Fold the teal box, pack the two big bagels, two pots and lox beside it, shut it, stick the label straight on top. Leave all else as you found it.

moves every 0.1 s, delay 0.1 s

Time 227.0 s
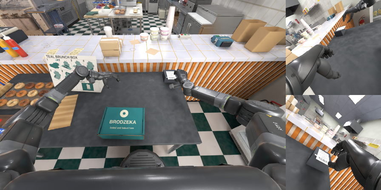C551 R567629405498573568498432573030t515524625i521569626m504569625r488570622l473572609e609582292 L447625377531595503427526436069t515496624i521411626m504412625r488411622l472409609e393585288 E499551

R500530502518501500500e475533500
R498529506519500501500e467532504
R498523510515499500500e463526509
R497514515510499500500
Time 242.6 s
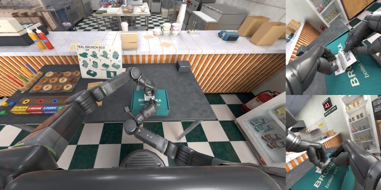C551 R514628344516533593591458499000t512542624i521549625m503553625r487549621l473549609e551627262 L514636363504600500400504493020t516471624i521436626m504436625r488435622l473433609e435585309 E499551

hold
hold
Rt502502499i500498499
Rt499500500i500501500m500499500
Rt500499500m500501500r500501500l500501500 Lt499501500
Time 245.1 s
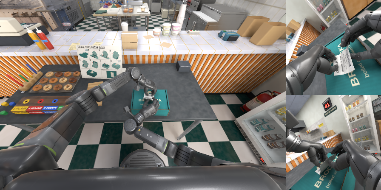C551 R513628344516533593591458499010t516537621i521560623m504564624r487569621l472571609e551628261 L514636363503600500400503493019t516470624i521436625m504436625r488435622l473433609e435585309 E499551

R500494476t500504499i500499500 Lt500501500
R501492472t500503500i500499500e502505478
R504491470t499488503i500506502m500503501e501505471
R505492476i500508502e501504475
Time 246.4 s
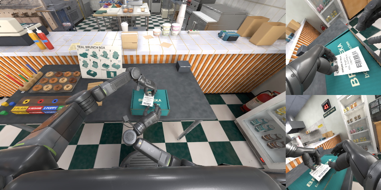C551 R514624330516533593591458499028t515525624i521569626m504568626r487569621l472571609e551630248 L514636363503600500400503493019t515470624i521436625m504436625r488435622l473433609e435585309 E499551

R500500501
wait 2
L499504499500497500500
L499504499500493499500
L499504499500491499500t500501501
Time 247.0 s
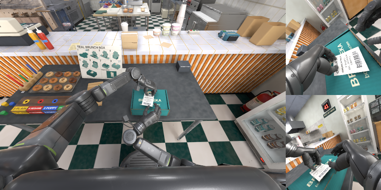C551 R514624330516533593591458499028t515525624i521569626m504568626r487569621l472571609e551630248 L514636363503600501400503491020t515471624i521436625m504436625r488435622l473433609e434585308 E499551

L499504499500492500500
L499504499500492500500t501501501
L500504498499492500500
Lt502502501
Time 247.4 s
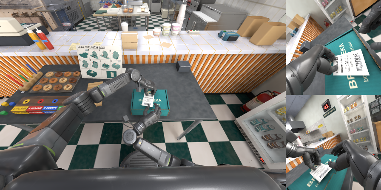C551 R514624330516533593591458499028t515525624i521569626m504568626r487569621l472571609e551630248 L514636363504600501402504480019t514471624i521436625m504436625r488435622l473433609e432586308 E499551

hold
L499505498500499500500
Lt503501500
hold
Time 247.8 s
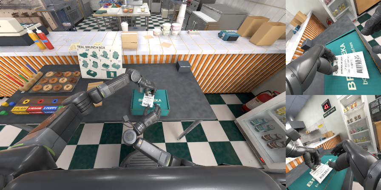C551 R514624330516533593591458499028t515525624i521569626m504568626r487569621l472571609e551630248 L514636363503600501403504476020t513471625i521436625m504436625r488435622l473433609e431586307 E499551

Lt504501500
R498500501500496495500 L500504499499502500500
R494500502500488485500 L500504498499505500500
R491500504500481477500 L500504498500507500500t504502501
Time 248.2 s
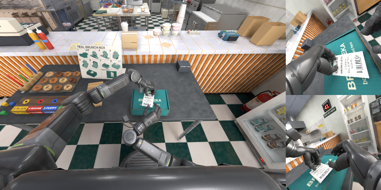C551 R514624330514532594589454502028t515525624i521569626m504568626r487569621l472571609e554630248 L514636363503600501403503478019t514471624i521436625m504436625r488435622l473433609e432586308 E499551

R489500504500478474500 L500504498500508500500
R488500504500478473500 L500504498500509499500
R487501504500478473500 L500504498499509499500
R487501504500478473500 L499504499499507500500
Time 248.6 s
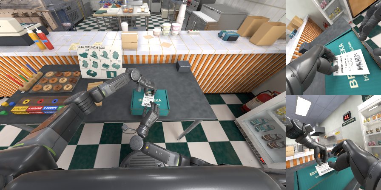C551 R508624332497530595563426525028t515525624i521569626m504568626r487569621l472571609e569629252 L514636363504600501401504489020t516471625i521436625m504436625r488435622l473433609e434586308 E499551

R486501504500478474500e538488518
R486502504500478474500 L499504499500501500500
R486502504499479474500
R486503507499481477500 Lt500501500
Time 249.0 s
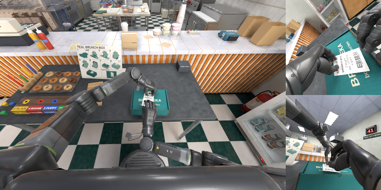C551 R502625333481534592522410538028t515525624i521569626m504568626r487569621l472571609e583624259 L514636363503600500400503494020t517471625i521436625m504436625r488435622l473433609e435585308 E499551

R487505512500485482500
R489509519500490489500
R490511524 L499504499t499501501
R492509522
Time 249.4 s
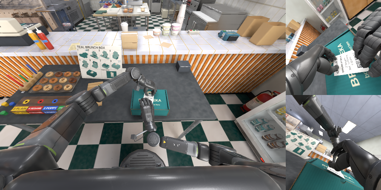C551 R496629339472540587494409540028t515525624i521569626m504568626r487569621l472571609e586621266 L514636363503600500400503493020t517471624i521436625m504436625r488435622l473433609e435585308 E499551

R496504513500500500500
Lt498501500
Lt498501500
hold
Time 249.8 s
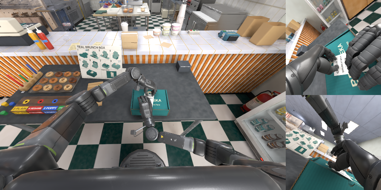C551 R495630343472540587494409540028t515525624i521569626m504568626r487569621l472571609e584621267 L514636363503600500400503493020t516471625i521436625m504436625r488435622l473433609e435585309 E499551

R500500500 Lt498501500
R500501502
R500503505 Lt497500500
R501503507
R501503507
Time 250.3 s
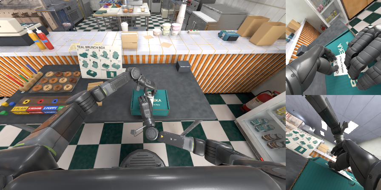C551 R495631345472540587494409540028t515525624i521569626m504568626r487569621l472571609e584621268 L514636363503600500400503493020t516471624i521436625m504436625r488435622l473433609e435585309 E499551

R502502504
R503501501
R505500500 Lt497500500
R505499500
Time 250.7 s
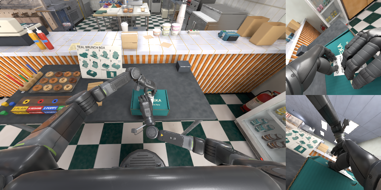C551 R496632346472540587494409540028t515525624i521569626m504568626r487569621l472571609e584620268 L514636363503600500400503493020t516471624i521436625m504436625r488435622l473433609e435585309 E499551

R505499500
R504500499
R504500499e505497502 Lt496500500
R504500500
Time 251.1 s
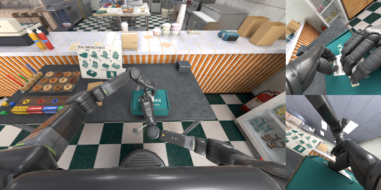C551 R498632346472540587494409540028t515525624i521569626m504568626r487569621l472571609e586620268 L514636363503600500400503493020t516471624i521436625m504436625r488435622l473433609e435585309 E499551

R503499501
hold
hold
hold
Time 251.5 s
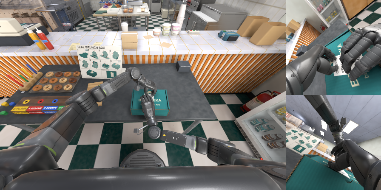C551 R499632346472540587494409540028t515525624i521569626m504568626r487569621l472571609e587619269 L514636363503600500400503493020t515471624i521436625m504436625r488435622l473433609e435585309 E499551

R497499500496500499500
R493498500492500499500
R490498500490500499500
R490498500491500498500
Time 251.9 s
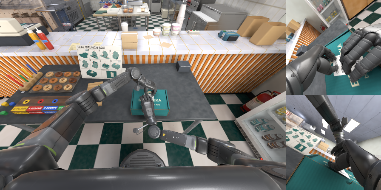C551 R497632346473546584493412546028t515525624i521569626m504568626r487569621l472571609e586619269 L514636363503600500400503493020t515471624i521436625m504436625r488435622l473433609e435585309 E499551

R493500500494500499500
R498502500
R501504500
R501504500
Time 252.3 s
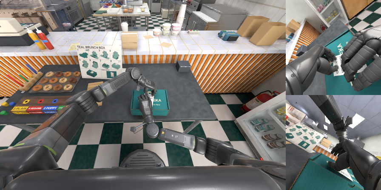C551 R495633346473552581492415552028t515525624i521569626m504568626r487569621l472571609e585620269 L514636363503600500400503493020t515471624i521436625m504436625r488435622l473433609e435585309 E499551

R500503500
hold
Rt500498501
Rt500497501
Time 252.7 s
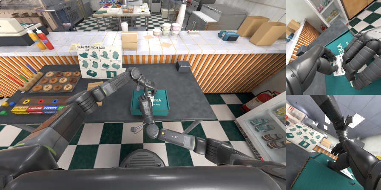C551 R495634346473552581492415552025t515528624i521569626m504568626r487569621l472571609e585620269 L514636363503600500400503493020t515471624i521436625m504436625r488435622l473433609e435585309 E499551

Rt500496501
hold
Rt500495501
R501501501
R503500501t500494501
R505500501 Lt497500499
R506501501t499494501
R506501500t498494501
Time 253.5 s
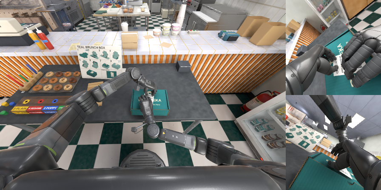C551 R497633346473552581492415552026t517527624i521569626m504568626r487569621l472571609e586620268 L514636363503600500400503493020t515471624i521436625m504436625r488435622l473433609e435586309 E499551

R506501500
R506500500t496493501
R506500501t496492500 Lt497500501
R505500501t495492500
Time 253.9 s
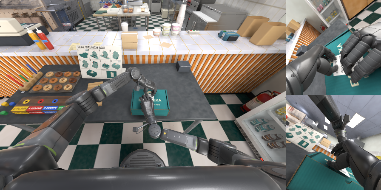C551 R498633346473552581493415552027t519526625i521569626m504568626r487569621l472571609e588619268 L514636363504600500400504493019t515471624i521436625m504436625r488435622l473433609e435586308 E499551

R505501500500500499500t493492500
hold
Rt492493500
Rt491492500
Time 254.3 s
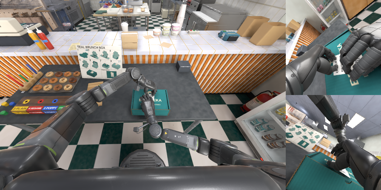C551 R499633346473552581492415552027t519526624i521569626m504568626r487569621l472571609e588619268 L514636363504600500400504493018t515469624i521436625m504436625r488435622l473433609e435586308 E499551

Rt490492500 Lt497503501
R503500500
R503499500t490492501 Lt497504501
R504499500 Lt497505501
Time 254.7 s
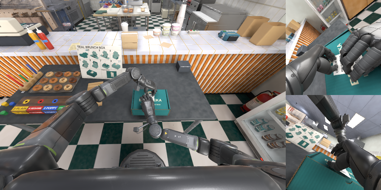C551 R499633346473552581492415552028t517525624i521569626m504568626r487569621l472571609e588619268 L514636363504600500400504493017t515468624i521436625m504436625r488435622l473433609e435586308 E499551

R505500500t490493501
R506500500t490494500 Lt497506501
hold
R505501500t490494499 Lt498507501
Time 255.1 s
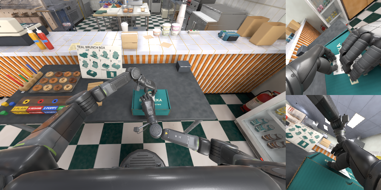C551 R499633346473552581492415552029t514524625i521569626m504568626r487569621l472571609e589619267 L514636363504600500400504493017t513468624i521436625m504436625r488435622l473433609e435586308 E499551

R505501500 Lt499508501
Lt500508501
Lt500509501
Rt492495500
